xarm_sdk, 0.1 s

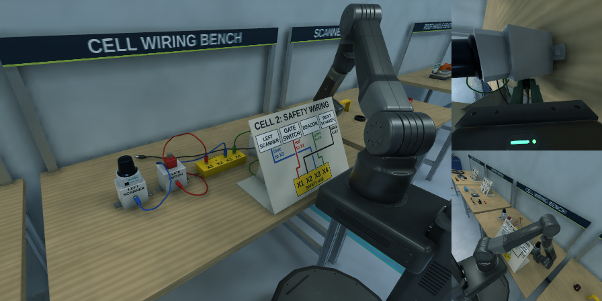R 466 -124 40, 21 80 -56, -1 -57 -82, 13. Base. Camera -136 704 553, 69 -51 -51, -59 -81 2
arm.set_servo_cartesian([466.1, -123.9, 40.3, -124.2, -6.6, -10.4])
arm.set_gripper_position(103)
base.move(0.0, 0.0, 0.0)

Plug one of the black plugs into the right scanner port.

arm.set_servo_cartesian([466.8, -123.8, 39.6, -124.2, -6.5, -10.4])
arm.set_gripper_position(212)
base.move(-0.1, 0.0, 0.0)
